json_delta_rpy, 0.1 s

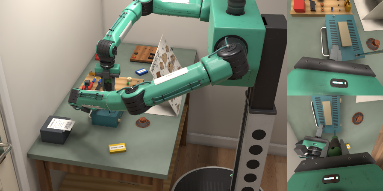R 603 64 228, 0 -1 -100, -100 0 0, 33. L 676 23 81, -26 -66 -70, -93 37 0, 0. Base. Camera 278 1639 1245, 8 -83 -55, -99 -10 0

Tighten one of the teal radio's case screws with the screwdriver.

{"right": {"position": {"x": -0.3, "y": -0.6, "z": -0.2}, "rotation": {"roll": 0.0, "pitch": 0.0, "yaw": 12.6}, "grip": 0.21}}
